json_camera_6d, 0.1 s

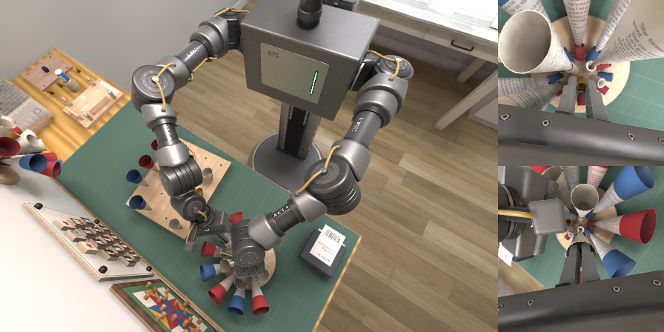R -72 231 734, 41 65 64, -91 24 35, 5. L -4 316 783, -2 35 93, 47 -82 32, 15. Base. Camera 925, -7 -40 -91
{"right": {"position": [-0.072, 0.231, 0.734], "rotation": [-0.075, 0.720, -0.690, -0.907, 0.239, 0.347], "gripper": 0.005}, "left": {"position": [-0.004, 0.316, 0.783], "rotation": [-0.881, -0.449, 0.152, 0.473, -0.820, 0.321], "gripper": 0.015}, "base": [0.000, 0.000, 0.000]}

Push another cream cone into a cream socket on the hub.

{"right": {"position": [-0.072, 0.233, 0.736], "rotation": [-0.073, 0.721, -0.689, -0.907, 0.240, 0.347], "gripper": 0.008}, "left": {"position": [-0.004, 0.316, 0.783], "rotation": [-0.881, -0.448, 0.152, 0.473, -0.820, 0.322], "gripper": 0.009}, "base": [0.000, 0.000, 0.000]}
